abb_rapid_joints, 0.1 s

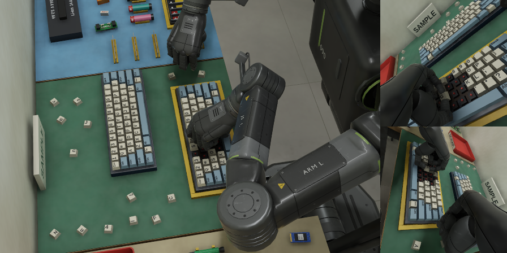R joints 102 70 -104 134 84 -47 6, 350 -164 74, 0 0 -100, 50 87 0, 0, tips 21 44 80, 17 46 124, 6 44 74, -10 41 66, -23 39 60. L joints 83 22 -96 133 41 -103 109, 344 23 26, 0 0 -100, -100 -1 0, 5, tips 17 -32 106, 18 -59 108, 6 -43 72, -10 -40 64, -21 -39 58. Torso joints 261. Base. Camera 499 738 1115, -9 -57 -82, -99 17 -1
T_ROB_R: MoveAbsJ [102.2,69.5,-103.9,134.1,84.3,-46.7,6.0], vmax, fine, tool0;
T_ROB_R: g_MoveTo 0.0;
T_ROB_R: Set_thumb [20.9,43.9,80.4];
T_ROB_R: Set_index [17.4,46.4,124.1];
T_ROB_R: Set_middle [6.3,43.6,74.1];
T_ROB_R: Set_ring [-10.3,40.6,66.4];
T_ROB_R: Set_little [-22.6,39.1,60.2];
T_ROB_L: MoveAbsJ [83.0,21.6,-96.2,133.2,40.8,-103.1,108.6], vmax, fine, tool0;
T_ROB_L: g_MoveTo 4.7;
T_ROB_L: Set_thumb [17.4,-31.7,106.4];
T_ROB_L: Set_index [18.3,-59.3,107.7];
T_ROB_L: Set_middle [6.4,-43.4,72.4];
T_ROB_L: Set_ring [-10.0,-40.1,64.1];
T_ROB_L: Set_little [-21.0,-38.8,58.1];
Set_torso [261.4];
Set_base [0.0,0.0,0.0];

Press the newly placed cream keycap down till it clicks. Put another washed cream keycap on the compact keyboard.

T_ROB_R: Set_thumb [21.1,44.4,80.7];
T_ROB_R: Set_index [16.9,47.7,125.0];
T_ROB_R: Set_middle [6.2,43.5,74.4];
T_ROB_R: Set_ring [-10.3,40.3,66.5];
T_ROB_R: Set_little [-22.4,38.6,60.4];
T_ROB_L: MoveAbsJ [83.1,21.6,-96.0,133.3,41.0,-103.2,108.6], vmax, fine, tool0;
T_ROB_L: g_MoveTo 8.4;
T_ROB_L: Set_thumb [17.4,-28.7,107.3];
T_ROB_L: Set_index [18.3,-62.3,107.7];
T_ROB_L: Set_middle [6.4,-43.4,72.8];
T_ROB_L: Set_ring [-10.1,-40.2,64.5];
T_ROB_L: Set_little [-21.4,-38.9,58.7];
Set_base [-0.1,0.0,0.0];
